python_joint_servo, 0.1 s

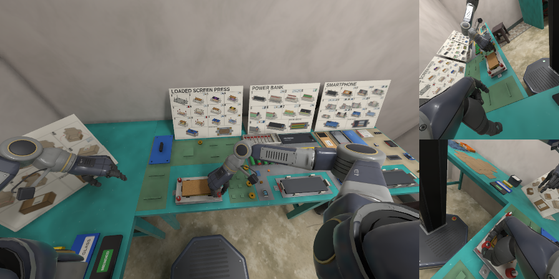R joints 43 71 -110 97 107 -59 -61, 322 -64 59, -17 -5 -98, -31 95 1, 5, tips 15 32 124, 16 59 125, 7 45 62, -10 43 56, -22 42 50. L joints 90 80 -91 96 116 -80 -78, 364 341 169, 0 -1 -100, -17 99 -1, 51, tips 15 -2 124, 15 -92 126, 6 -44 74, -10 -40 66, -21 -39 59. Torso joints 610. Base. Camera 111 -6 666, 65 -6 -76, -8 -100 0
right.servo_j([0.755, 1.236, -1.915, 1.692, 1.864, -1.034, -1.058])
right.gripper.move(0.005)
right.move_thumb(0.015, 0.032, 0.124)
right.move_index(0.016, 0.059, 0.125)
right.move_middle(0.007, 0.045, 0.062)
right.move_ring(-0.010, 0.043, 0.056)
right.move_little(-0.022, 0.042, 0.050)
left.servo_j([1.575, 1.390, -1.596, 1.671, 2.023, -1.397, -1.360])
left.gripper.move(0.051)
left.move_thumb(0.015, -0.002, 0.124)
left.move_index(0.015, -0.092, 0.126)
left.move_middle(0.006, -0.044, 0.074)
left.move_ring(-0.010, -0.040, 0.066)
left.move_little(-0.021, -0.039, 0.059)
torso.move(0.610)
base.move(0.000, 0.000, 0.000)

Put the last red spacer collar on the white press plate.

right.servo_j([0.752, 1.233, -1.931, 1.681, 1.867, -1.021, -1.072])
right.gripper.move(0.006)
right.move_thumb(0.015, 0.030, 0.124)
right.move_index(0.016, 0.060, 0.125)
left.servo_j([1.575, 1.388, -1.598, 1.671, 2.021, -1.395, -1.362])
left.move_thumb(0.015, -0.001, 0.124)
left.move_ring(-0.010, -0.040, 0.065)
left.move_little(-0.022, -0.040, 0.059)
torso.move(0.611)
